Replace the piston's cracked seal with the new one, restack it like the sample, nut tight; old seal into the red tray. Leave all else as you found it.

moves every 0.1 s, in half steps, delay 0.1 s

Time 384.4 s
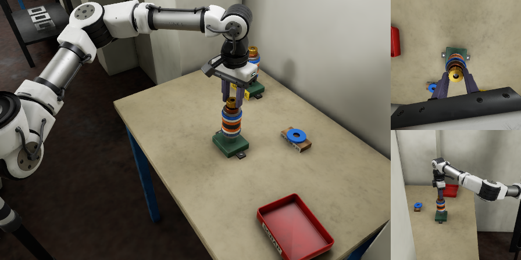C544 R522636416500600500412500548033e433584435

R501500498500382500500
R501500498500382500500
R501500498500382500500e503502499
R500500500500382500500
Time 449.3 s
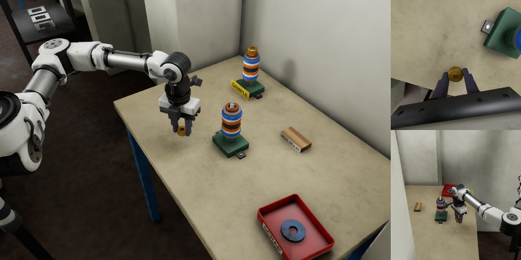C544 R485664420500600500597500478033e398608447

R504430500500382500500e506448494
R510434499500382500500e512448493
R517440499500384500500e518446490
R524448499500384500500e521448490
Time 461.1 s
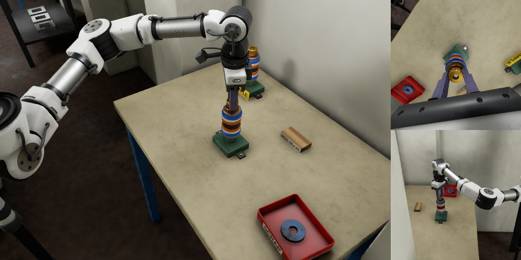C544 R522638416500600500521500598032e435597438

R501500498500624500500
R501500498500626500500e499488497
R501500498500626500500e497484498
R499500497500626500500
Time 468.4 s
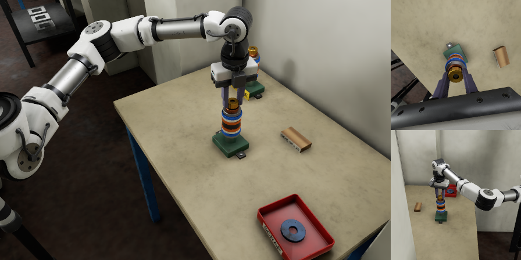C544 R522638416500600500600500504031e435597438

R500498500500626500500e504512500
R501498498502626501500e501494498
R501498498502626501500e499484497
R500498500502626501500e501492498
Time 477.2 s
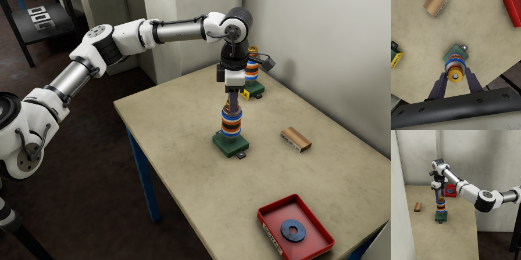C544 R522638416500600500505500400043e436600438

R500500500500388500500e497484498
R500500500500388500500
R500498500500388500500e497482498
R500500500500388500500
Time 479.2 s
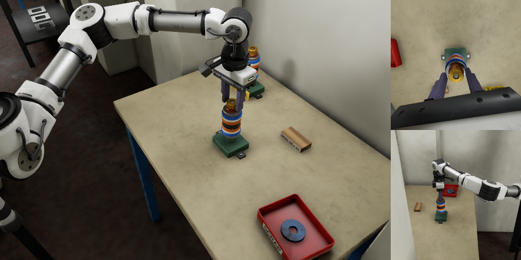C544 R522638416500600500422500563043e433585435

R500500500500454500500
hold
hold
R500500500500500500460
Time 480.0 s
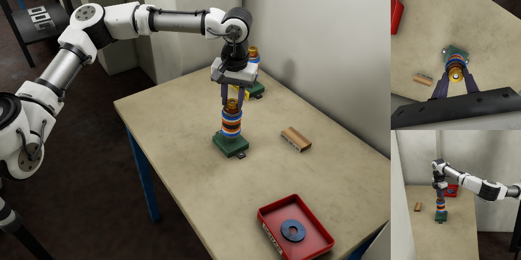C544 R522638416500600500407500536033e433585435

hold
R500500500500524500500
R500500500500568500500
R500500500500602500500e503522507
R500500500500614500500
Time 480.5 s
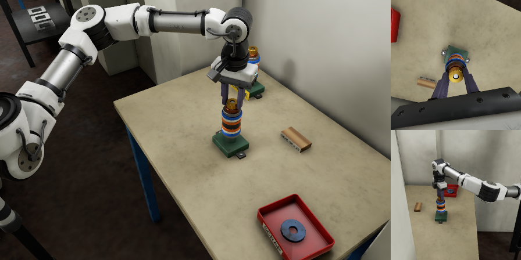C544 R522638416500600500422500562033e434588436

R500500500500616500500e504520505
R500500500500616500500
R501500498500616500500e505518503
R501500498500616500500
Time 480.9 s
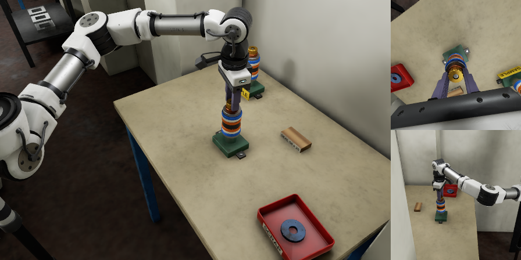C544 R522638416500600500492500600033e434593437

R501500498500616500500e505518503
R501500498499616502500
R501500498499602502500e504510500
R501500498500576500500
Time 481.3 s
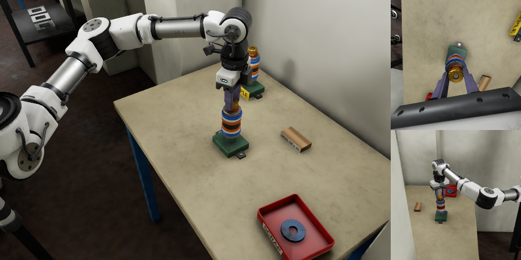C544 R522638417500600500567500574033e435596438

R501500498500556500500
R499500497500548500500
R499500497500546500500
R499500497500546500500e503502499
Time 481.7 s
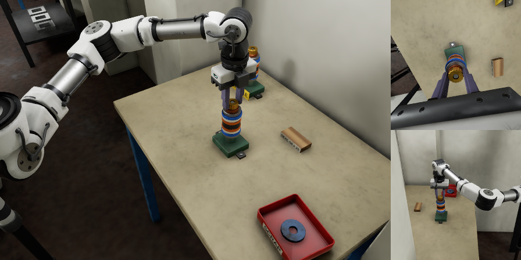C544 R522638417500600500591500541033e436598438

R499500497500548500500
R499500497500548500500
R499500497500548500500
R499500497500546500500e503500499
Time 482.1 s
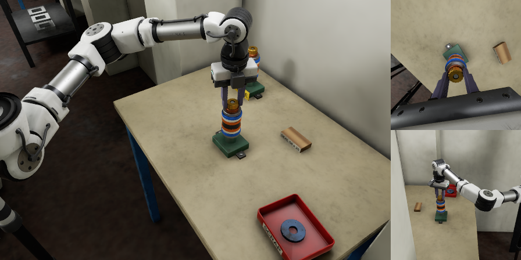C544 R522638417500600500600500509033e436599438

R499500497500546500500
R499500497499548502500
R499500497499548502500e501492498
R499500497500548500500e495472497
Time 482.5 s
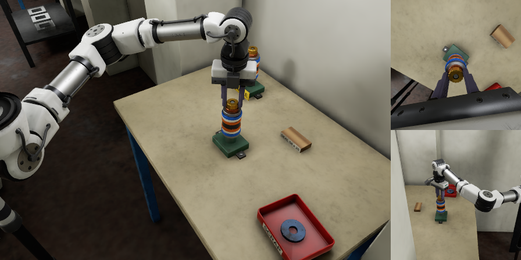C544 R522638417500600500597500476033e436599438

R499500497500546500500
R499500497502546501500
R499500497499548502500
R499500497499548502500e503502499
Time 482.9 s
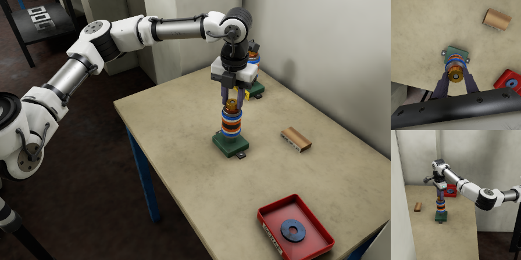C544 R522638416501600500584500446033e436598438

R500500500500548500500
R500500500500548500500
R501500498500542500500
R501500498500530500500
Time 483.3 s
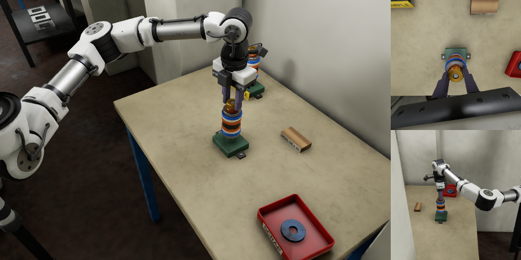C544 R522638416500600500561500421032e436599438

R501500498500520500500
R500500500500514500500
R500500500500518500500
R500500500500498500500
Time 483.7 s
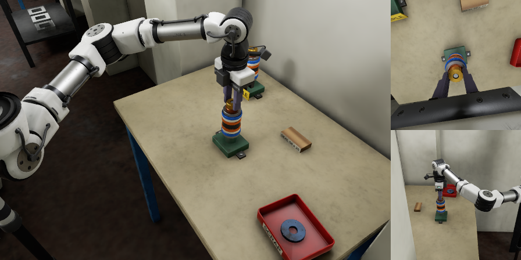C544 R522638416500600500551500414031e436600438

hold
hold
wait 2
R500500500500508500500
R500500500500516500500
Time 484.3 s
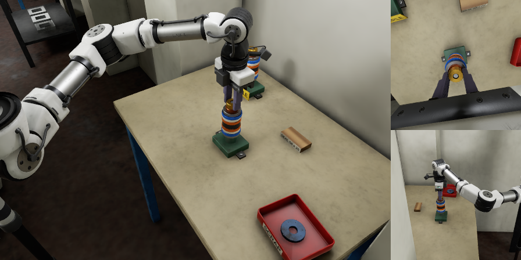C544 R522638416500600500552500414031e436600438

R500500500500526500500
R500500500500530500500
R498500499500522500500
hold
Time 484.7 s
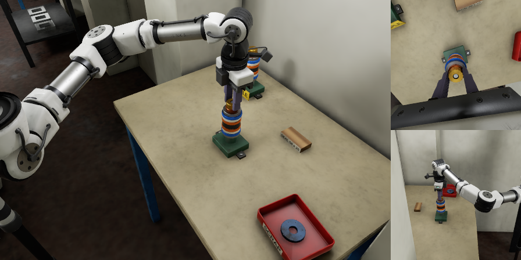C544 R522638416500600500540500408032e436601438

hold
R500500500500504500518
hold
hold
hold
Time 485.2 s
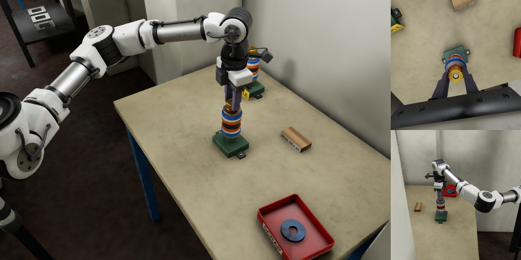C544 R522638416500600500539500408032e436601438

hold
hold
R500496500500502500530e498488499
R500476500e497460493
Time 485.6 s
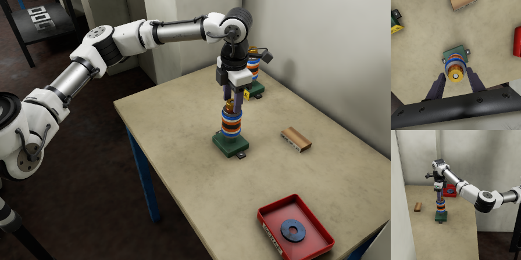C544 R522638416500600500537500407064e436600438

R497450498e495442490
R480426487e487444491
R460414477e474448495
R439420466
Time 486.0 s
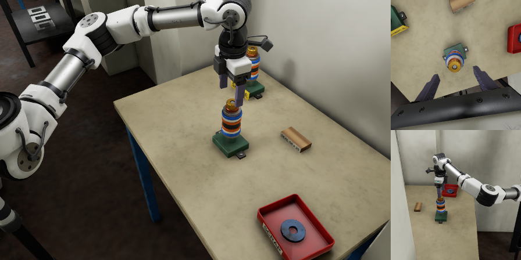C544 R518625414500600500537500407080e433589437

R429434459
R437454462
R456468472e473480502
R476484485
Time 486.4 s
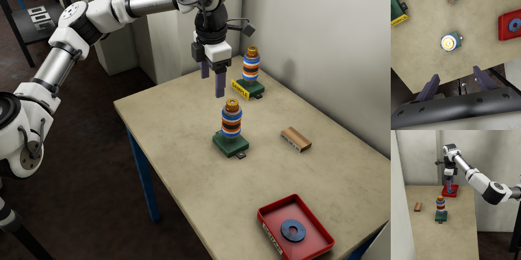C544 R506614407501600500537500407080e425584438

hold
hold
hold
hold
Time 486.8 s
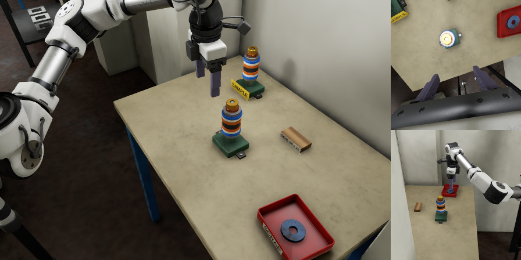C544 R505614406500600500537500407080e424583438

hold
hold
hold
hold
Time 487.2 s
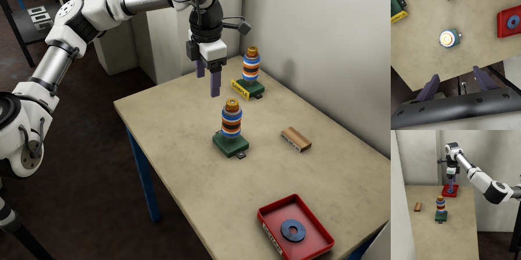C544 R505614406500600500537500407080e424583438

hold
hold
hold
hold
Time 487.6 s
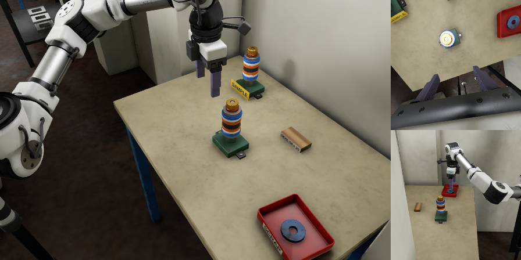C544 R505614406500600500537500407080e424583438

done
